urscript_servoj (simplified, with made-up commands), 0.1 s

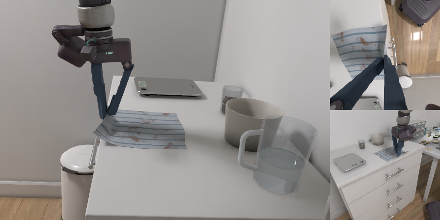R joints -5 21 6 20 -19 10 -35, 625 -39 870, 10 -9 -99, -70 70 -13, 1. Torso joints 321. Camera 100 -630 1201, 73 57 -36, 64 -76 9
servoj([-0.0841, 0.3735, 0.0991, 0.3500, -0.3281, 0.1765, -0.6112])
rq_move(253)
set_torso([0.321])

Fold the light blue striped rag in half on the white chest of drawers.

servoj([-0.1505, 0.3941, 0.1927, 0.2930, -0.2426, 0.2462, -0.8221])
rq_move(255)
